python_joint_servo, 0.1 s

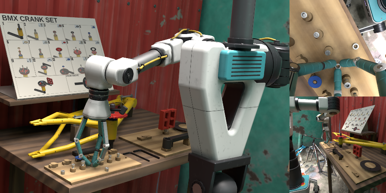R joints 94 11 -103 120 84 -78 -19, 406 114 24, 0 0 -100, -62 78 0, 8, tips 0 -10 199, 9 5 199, -10 6 199. Torso joints 307. Base. Camera -675 800 531, 76 -61 -22, -60 -79 11
arm.servo_j([1.649, 0.195, -1.802, 2.094, 1.458, -1.368, -0.332])
arm.gripper.move(0.008)
arm.move_thumb(0.000, -0.010, 0.199)
arm.move_index(0.009, 0.005, 0.199)
arm.move_middle(-0.010, 0.006, 0.199)
torso.move(0.307)
base.move(0.000, 0.000, 0.000)

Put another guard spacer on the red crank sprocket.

arm.servo_j([1.659, 0.197, -1.790, 2.098, 1.472, -1.376, -0.333])
arm.gripper.move(0.000)
arm.move_thumb(0.000, -0.006, 0.198)
arm.move_index(0.004, 0.003, 0.197)
arm.move_middle(-0.004, 0.003, 0.197)
